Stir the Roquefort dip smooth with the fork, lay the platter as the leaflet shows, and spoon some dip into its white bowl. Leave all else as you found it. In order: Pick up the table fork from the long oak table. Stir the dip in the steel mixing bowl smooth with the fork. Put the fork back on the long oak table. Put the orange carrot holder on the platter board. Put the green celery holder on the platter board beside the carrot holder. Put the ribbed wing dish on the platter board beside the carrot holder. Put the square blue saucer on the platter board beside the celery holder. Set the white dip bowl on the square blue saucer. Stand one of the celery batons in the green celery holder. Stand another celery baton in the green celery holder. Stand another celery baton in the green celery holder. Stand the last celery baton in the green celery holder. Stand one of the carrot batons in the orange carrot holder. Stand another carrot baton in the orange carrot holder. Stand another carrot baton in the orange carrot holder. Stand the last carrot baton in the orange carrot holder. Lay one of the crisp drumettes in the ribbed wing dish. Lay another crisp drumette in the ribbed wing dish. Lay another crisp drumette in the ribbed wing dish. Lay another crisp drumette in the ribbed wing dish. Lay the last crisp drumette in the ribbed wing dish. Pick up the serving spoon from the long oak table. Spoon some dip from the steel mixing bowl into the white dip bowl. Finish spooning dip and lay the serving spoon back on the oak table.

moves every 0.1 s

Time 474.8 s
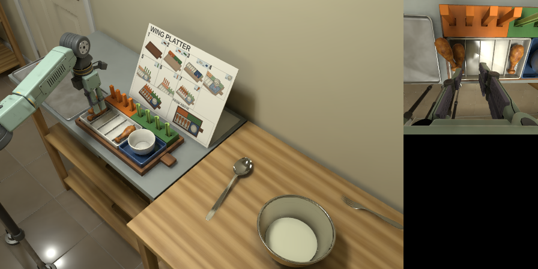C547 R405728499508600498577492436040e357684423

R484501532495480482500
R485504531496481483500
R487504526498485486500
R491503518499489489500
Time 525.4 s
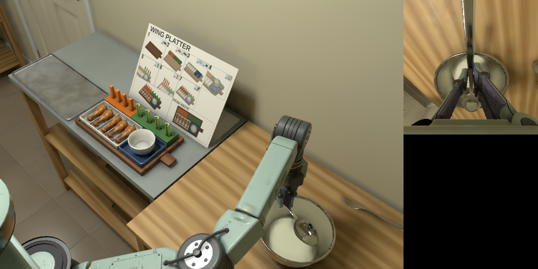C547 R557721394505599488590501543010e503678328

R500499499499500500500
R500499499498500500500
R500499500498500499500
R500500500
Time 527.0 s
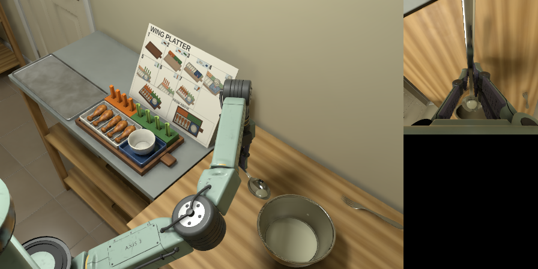C547 R526720428507599485587501549010e499676351

R462499537501498499500
R461499536500497500500
R460499535
R459499534500498500500
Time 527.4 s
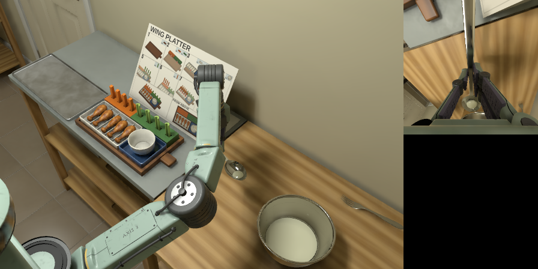C547 R509720443508599485586501552010e494676364

R457499533501497500500
R458499530501497500500
R457499529500497500500
R455499529500497500500
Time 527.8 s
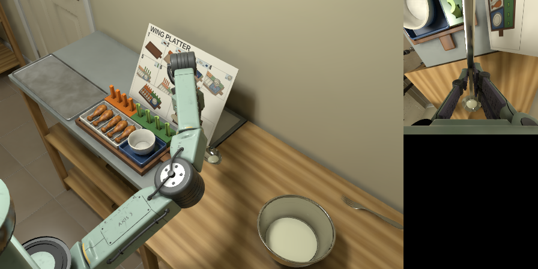C547 R490720457508599486583501555010e487676377

R454499527500497500500
R452499526500497500500
R454499524500498500500
R452499523500497500500
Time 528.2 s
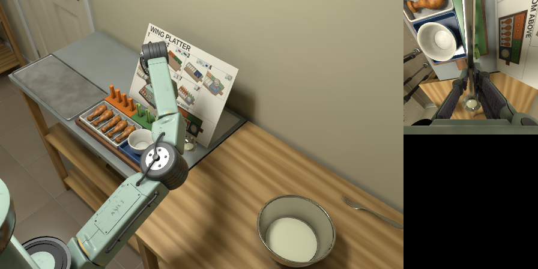C547 R470719468509599486581501558010e477676389

R452499522500497500500
R451499522501497500500
R452499522501497500500
R451499522500497500500
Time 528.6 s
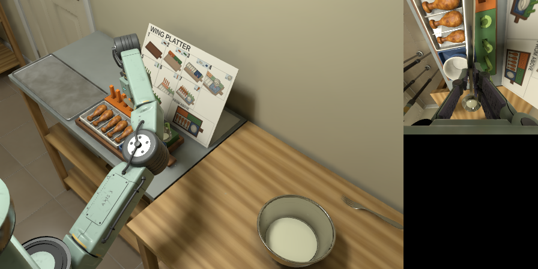C547 R449719477510599487578501562010e465677399

R452499521500497500500
R458501519
R466504516501498500500
R480509509
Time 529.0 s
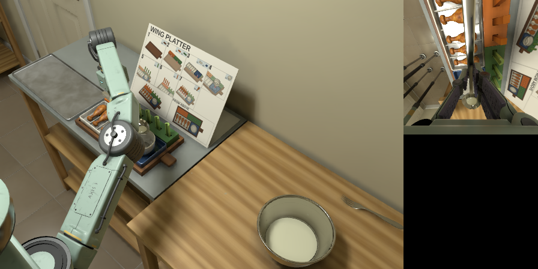C547 R431720485510599487576501565010e449679408

R491511504500499500500
R498509501
R499505501
R500502500
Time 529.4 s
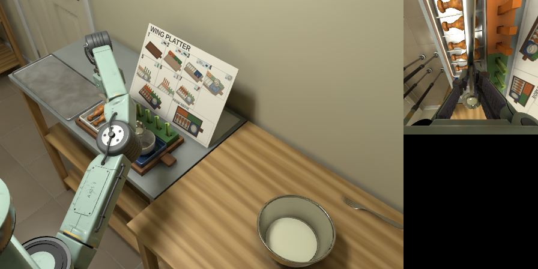C547 R429724486510599487576501565010e448680409

hold
hold
hold
hold
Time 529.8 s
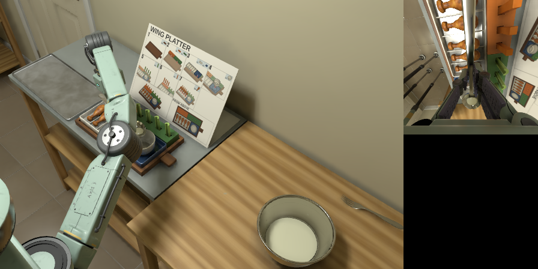C547 R429724486510599487576501565010e449681409

hold
hold
hold
hold
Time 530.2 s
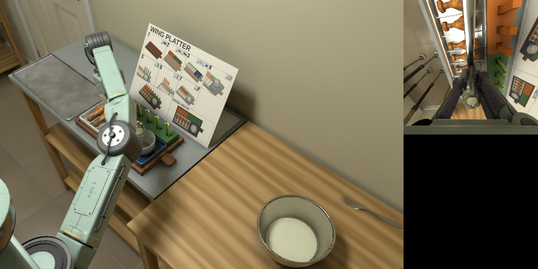C547 R429724486510599487576501565010e449681409

hold
hold
hold
hold
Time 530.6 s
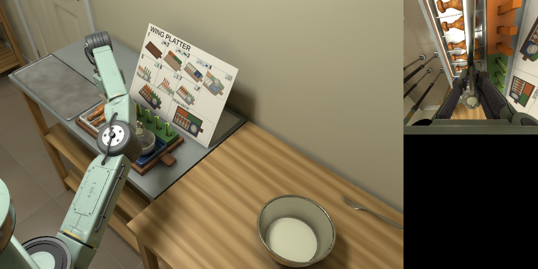C547 R429724486510599487576501565010e449681409

R500498500502500501500
R500496500505500503500
R501493498508500508500
R501491498512500512500
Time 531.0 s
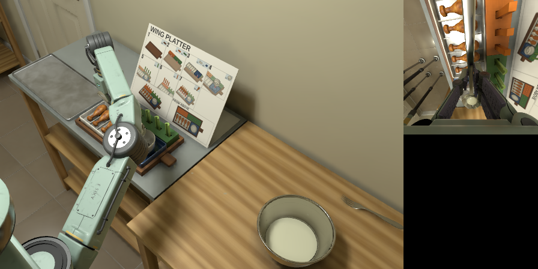C547 R429722486505600494576501565010e455679406

R502487497518500516500
R503484494522500520500
R509480487525500524500
R516477481525500525500
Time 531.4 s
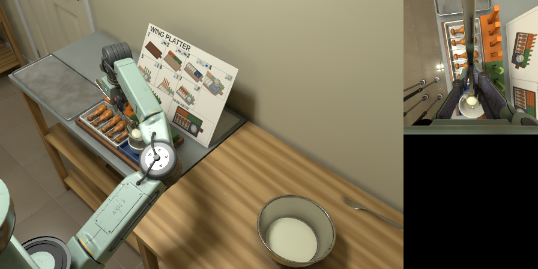C547 R430716483478594524575501566010e480682389

R519477479524500523500
R518479480523500522500
R515482483520500519500
R514485485517500516500
